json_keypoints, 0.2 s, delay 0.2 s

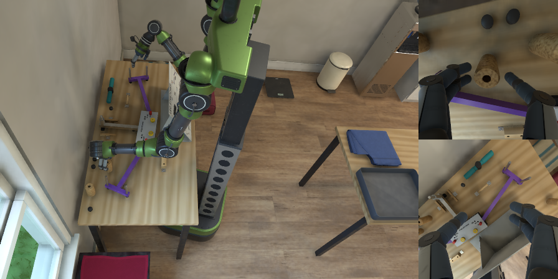R 482 -286 1163, 25 -11 -96, -34 -94 2, 71, tips 0 -45 146, 12 44 147, -12 43 147. L 492 227 876, 1 3 -100, 0 -100 -3, 56, tips 0 37 146, 12 -36 147, -12 -36 147. Base. Camera -8 1052 2446, 0 -59 -81, -97 -20 15
{"right": {"points": [452.7, -273.0, 1278.4, 497.8, -243.0, 1162.0, 467.2, -328.9, 1163.8], "thumb": [0.0, -44.7, 145.5], "index": [11.5, 43.8, 146.8], "middle": [-11.5, 43.5, 146.8]}, "left": {"points": [491.0, 223.0, 995.7, 491.5, 189.1, 874.5, 491.7, 264.9, 877.1], "thumb": [0.0, 36.9, 145.6], "index": [11.5, -35.9, 146.7], "middle": [-11.5, -36.2, 146.9]}, "base": [0.0, 0.0, 0.000]}

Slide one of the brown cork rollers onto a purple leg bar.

{"right": {"points": [452.6, -273.0, 1278.5, 497.7, -242.7, 1162.1, 467.0, -329.1, 1163.9], "thumb": [0.0, -44.5, 145.8], "index": [11.5, 44.3, 146.7], "middle": [-11.5, 43.9, 147.1]}, "left": {"points": [490.8, 223.0, 987.3, 491.5, 196.5, 866.3, 491.7, 257.6, 868.4], "thumb": [0.0, 29.1, 145.6], "index": [11.5, -28.3, 146.7], "middle": [-11.5, -27.6, 146.9]}}
